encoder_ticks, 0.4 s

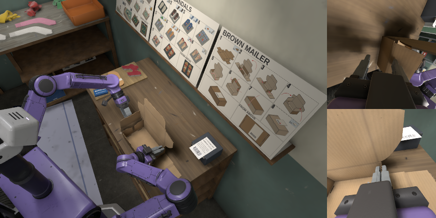R joints 104 31 58 128 -116 -118 163, 511 -121 883, 89 -23 -39, -25 -97 0, 6. L joints 128 22 21 80 31 -76 1, 550 140 897, -17 -63 -76, -20 -73 65, 64. Torso joints 654. Base. Camera 111 -479 1884, 48 40 -78, 63 -78 -1
3234,2396,2706,3509,729,704,3899,6,3502,2301,2291,2954,2399,1187,2056,64,654,0,0,2048

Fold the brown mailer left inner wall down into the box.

3227,2391,2698,3501,717,701,3905,0,3526,2224,2318,3018,2386,1299,2069,64,654,0,0,2048
